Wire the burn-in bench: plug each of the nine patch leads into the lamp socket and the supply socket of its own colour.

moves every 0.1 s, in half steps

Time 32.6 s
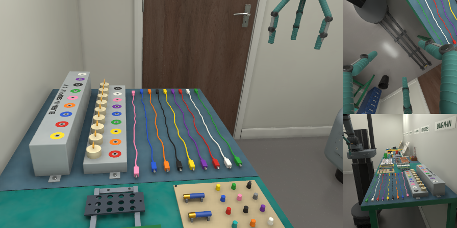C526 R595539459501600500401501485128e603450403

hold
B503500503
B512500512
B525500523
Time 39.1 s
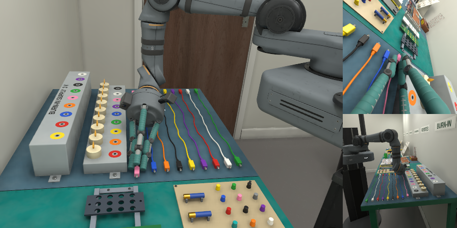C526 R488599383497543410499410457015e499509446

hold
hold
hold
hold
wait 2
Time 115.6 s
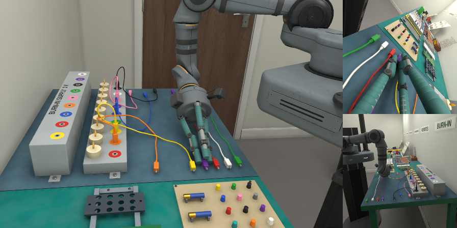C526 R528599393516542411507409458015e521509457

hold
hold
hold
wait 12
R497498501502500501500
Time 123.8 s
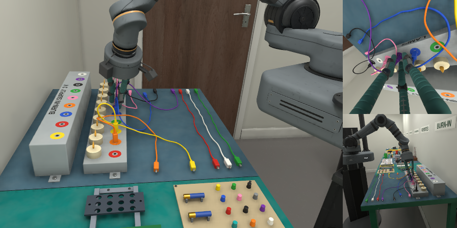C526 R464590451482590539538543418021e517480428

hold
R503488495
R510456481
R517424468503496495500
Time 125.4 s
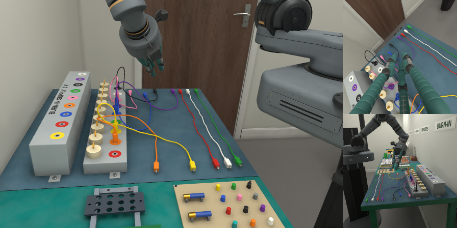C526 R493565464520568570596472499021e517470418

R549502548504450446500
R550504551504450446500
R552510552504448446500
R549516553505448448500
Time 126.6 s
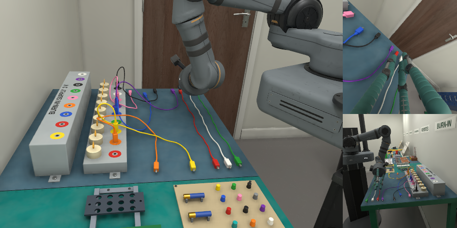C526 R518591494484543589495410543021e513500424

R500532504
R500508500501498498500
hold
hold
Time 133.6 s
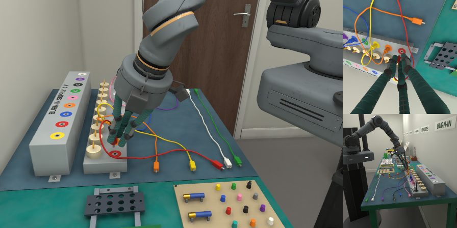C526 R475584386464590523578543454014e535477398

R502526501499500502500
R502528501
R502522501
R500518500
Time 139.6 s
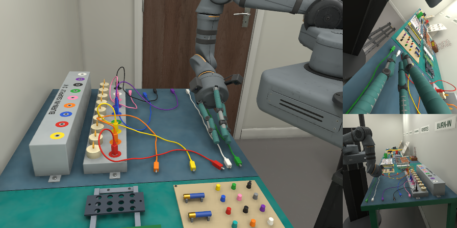C526 R541593408514541410506409460021e539504471

R500500500503500499500
hold
hold
R501506480502498501500
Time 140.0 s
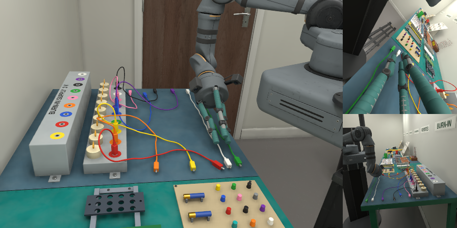C526 R541593408514542410506409459021e540504470

R505510460502496501500
R506516458
R502522470500498500500
R501524485
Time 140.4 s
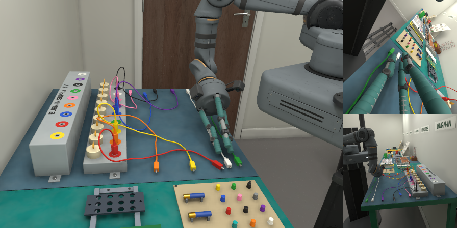C526 R542596400516542411507409458021e537506464

R502520492
R503512490
R502504483
R503502477
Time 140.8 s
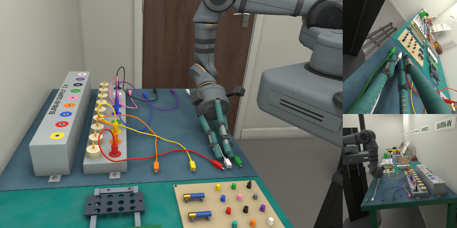C526 R542599398516542411507409459021e536509462

R504502475
R502502483
R502502492500500500500
hold
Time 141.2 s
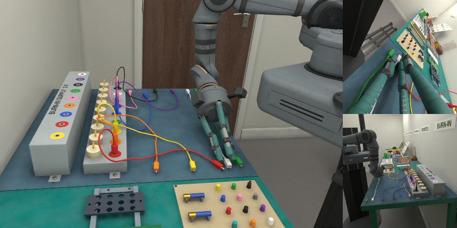C526 R543599395516542411507409458021e535508460

R500502496
R500502496500500500479
R500504496
R501506498
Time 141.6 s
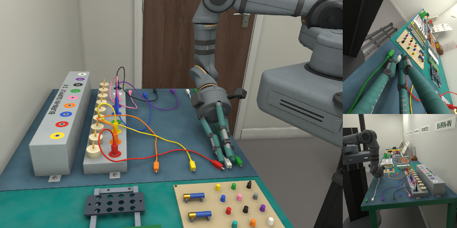C526 R543599395516542411507409458015e535509459

hold
hold
hold
hold
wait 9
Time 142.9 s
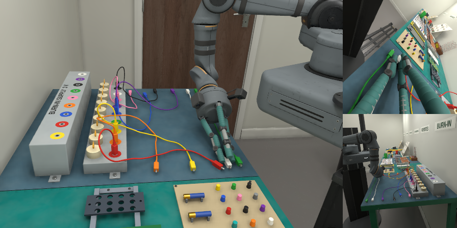C526 R543599395516542411507409459014e535509460

hold
R501496503502500501500
R494466515507496499500
R485430533515490497500
R470410552523484494500
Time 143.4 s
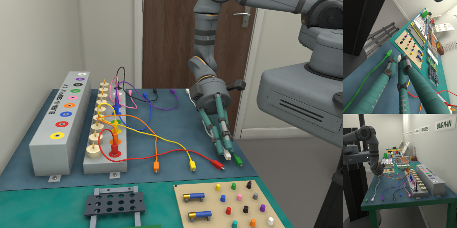C526 R541592398519547414508412453014e536499460

R457408563529478493500
R444420572532476494500
R433434580534474495500
R426448585537474499500
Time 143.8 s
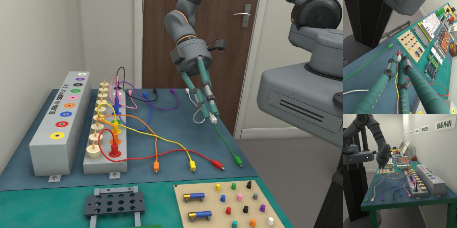C526 R530575414533565431514425436014e537478457

R420460591541474504500
R415470593543474509500
R411480596543474513500
R409490595543474521500
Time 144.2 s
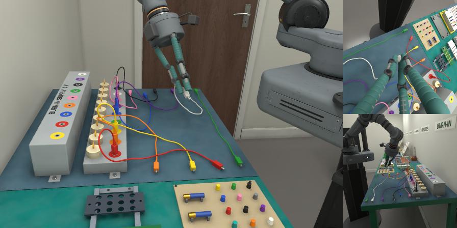C526 R512568433539583461532448421014e531473453

R409496595542476527500
R412500594541476533500e501494485
R413504592539478537500e510494489
R415510589539480538500e518494491
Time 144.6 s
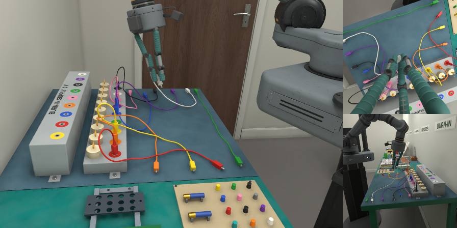C526 R494568453523597493554481418014e530472449

R414514586537480542500e522496496
R414520581534480543500e524506501
R414526581533482545500
R414538572529484543500
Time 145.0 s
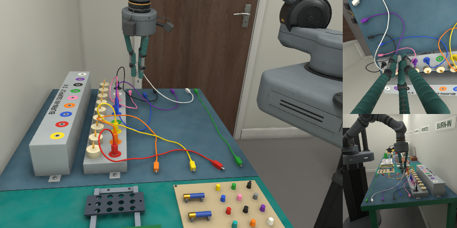C526 R476572470493598519565519426014e533473450

R417548558527486539500
R431552536519490528500
R450548517509494516500
R474528507504496509500
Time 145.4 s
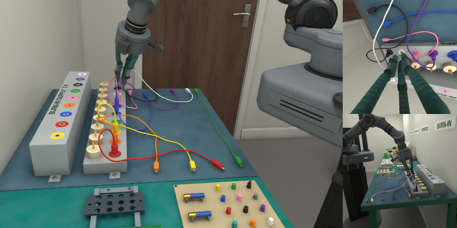C526 R462582478473591530564541435014e531482450

R492510503
hold
hold
hold
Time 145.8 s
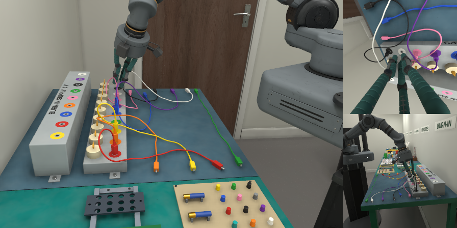C526 R461583479470591530564542436014e531483450

hold
hold
R499512502
R497524501
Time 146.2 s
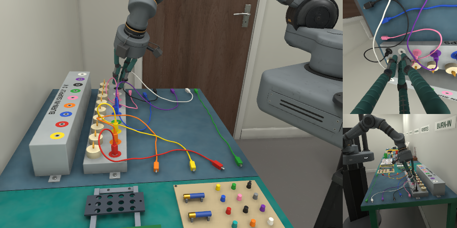C526 R461584479471591530564542436014e531484451

R497526501
R500520500
R502518501
R501522498
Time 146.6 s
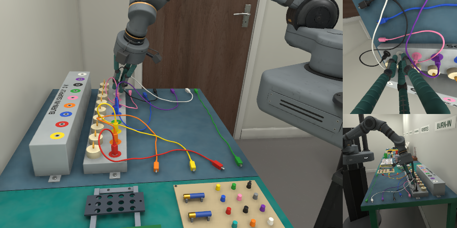C526 R460589479470590531564543436014e530487451

R500528500
R500530500
hold
R500522500
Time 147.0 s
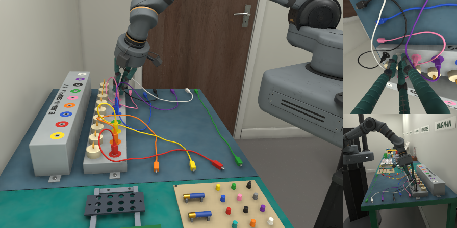C526 R460590479469590532563544436014e529489450

hold
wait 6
R500510500
R500500500
hold
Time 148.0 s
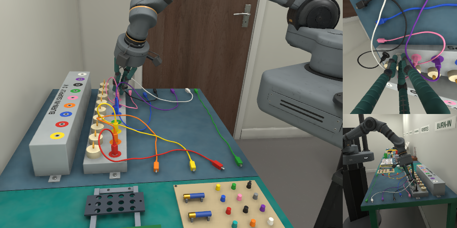C526 R460590479470590531564543436014e529488451

hold
hold
hold
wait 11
R501500498500500500510
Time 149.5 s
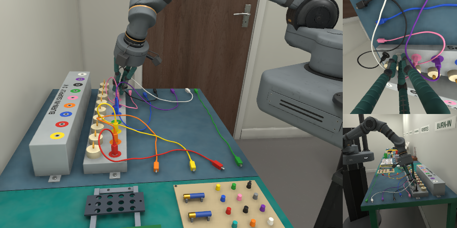C526 R460590479470590531564543436014e529488451

R501498498500500500508
R500498500
hold
hold
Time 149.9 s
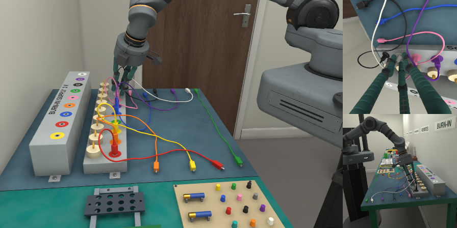C526 R460590479470590531564543436022e529488451

R508478493
R520440479
R536412471509490496500
R549402472521472486500
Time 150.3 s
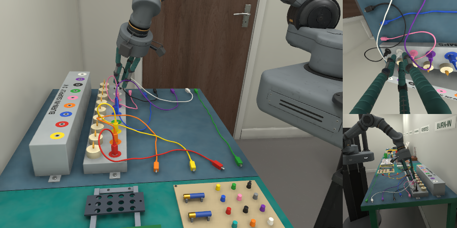C526 R464579475470590532566544439022e535479448

R563420483532458478500
R580448504537450472500
R589474520539446469500
R588486526540446467500e550478486
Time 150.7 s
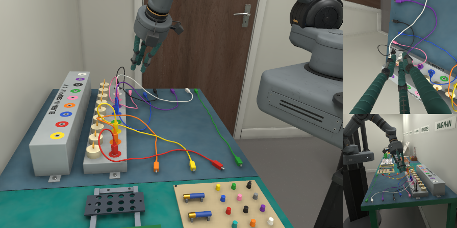C526 R480566475472585544589541478022e547467443

R584494526542448463500e542490484
R577496525541450461500e531490485
R573496525539452460500
R570500526539452457500
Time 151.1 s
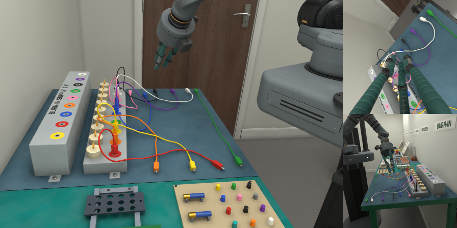C526 R497565480475577558596514523022e555464440

R570502526538454454500
R570502526536456453500
R568506525537458452500
R567512527535460451500
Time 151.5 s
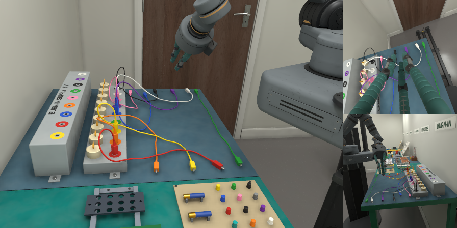C526 R512566485477567570580473553022e557464437

R565518527536462449500
R566524528535464446500
R562536528535466446500
R557550530533468445500
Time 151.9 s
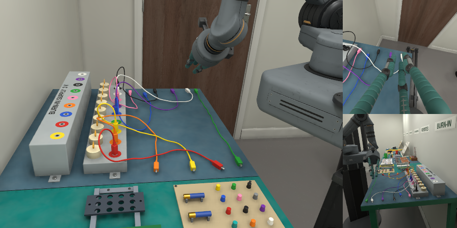C526 R526571491480556580545433558022e550471433

R548566530532470444500
R534576529531474446500e436622484
R521578525524480454500
R511572517518486466500
